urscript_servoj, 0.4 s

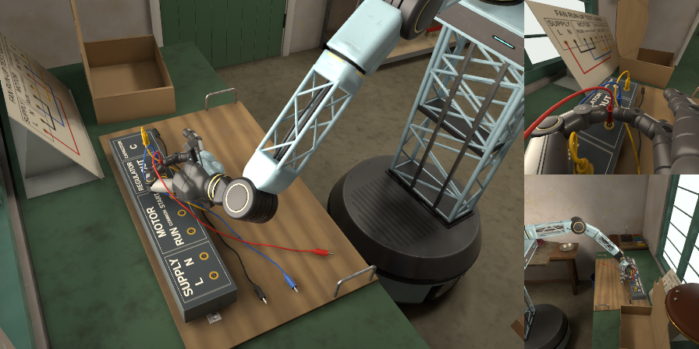R joints -15 83 -5 56 103 -71 47, 956 -79 95, 28 -91 -29, -96 -30 0, 5, tips 0 -17 158, 30 94 177, 0 10 161, -30 94 176. Torso joints 615. Camera 1213 660 847, -42 -57 -71, -84 53 7
servoj([-0.2552, 1.4456, -0.0960, 0.9823, 1.7950, -1.2399, 0.8119])
rq_move(247)
set_thumb([0.000, -0.017, 0.158])
set_index([0.030, 0.094, 0.177])
set_middle([0.000, 0.010, 0.161])
set_ring([-0.030, 0.094, 0.176])
set_torso([0.615])

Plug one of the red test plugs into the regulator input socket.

servoj([-0.2549, 1.4521, -0.0953, 0.9771, 1.7939, -1.2397, 0.8135])
rq_move(255)
set_thumb([0.000, -0.009, 0.154])
set_index([0.030, 0.093, 0.176])
set_middle([0.000, -0.004, 0.153])
set_ring([-0.030, 0.095, 0.176])
